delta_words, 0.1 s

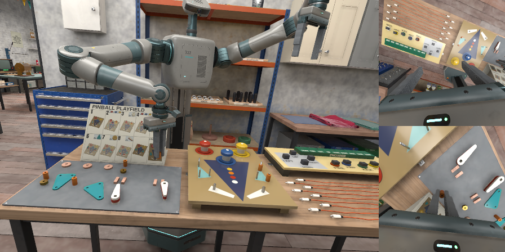R -103 364 731, 0 100 0, -72 0 -69, 15. L 481 -82 839, 0 100 0, -87 0 -49, 128. Base. Camera 452, 2 30 95, 100 -7 0

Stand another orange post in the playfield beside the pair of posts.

R right 57 up 32 near 11 tipaway 0 close 15 L right 1 tipaway 0 B500500500
